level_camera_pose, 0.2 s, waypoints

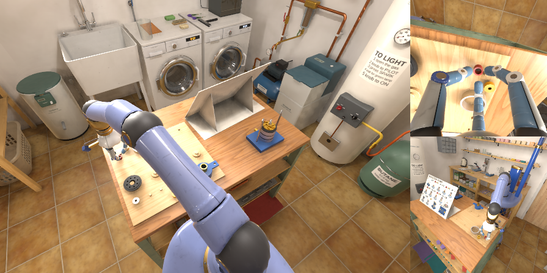R -384 714 526, 0 100 0, -22 0 98, 27, tips 0 -22 147, 19 10 147, -19 11 147. Base. Head -29 49. Camera 754, 0 75 66, 100 0 0
R404678381500600500478500598027t500500500i500500500m500500500 B500500500 E500500

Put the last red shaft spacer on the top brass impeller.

R404681381500600500478500598028t500499501i501500500
